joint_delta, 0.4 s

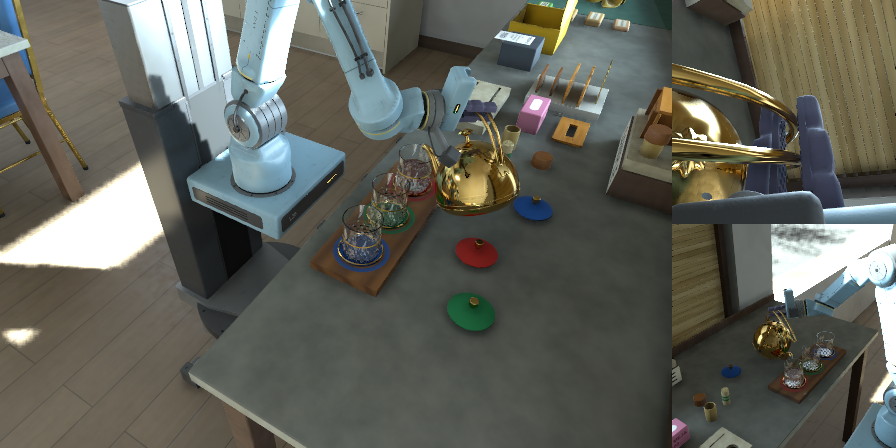R joints 3 13 -15 125 -46 -77 -18, 566 23 255, 76 64 -12, 21 -6 98, 8. Torso joints 393. Camera 721 -728 660, -38 63 -68, 85 52 1

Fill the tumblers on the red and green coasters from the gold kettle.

R500498500500500500498492
